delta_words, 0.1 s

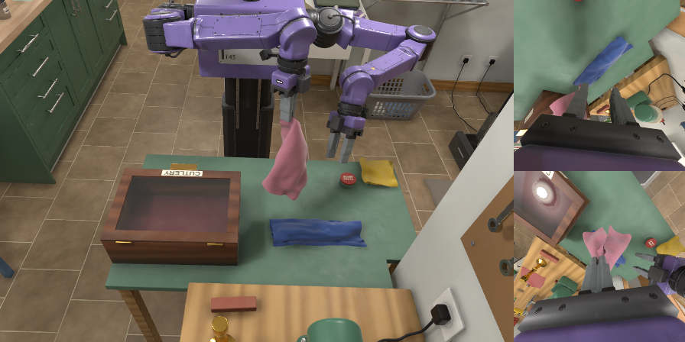R 99 569 721, 1 99 -15, 61 11 78, 3. L 260 724 735, -15 85 -50, 54 -35 -77, 40. Base. Camera 931, 3 73 68, 100 -4 0

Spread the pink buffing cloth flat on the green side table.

R right 3 near 7 cw 8 tipright 2 open 1 L left 11 down 4 near 7 tipnear 6 ccw 7 tipleft 4 B500500500
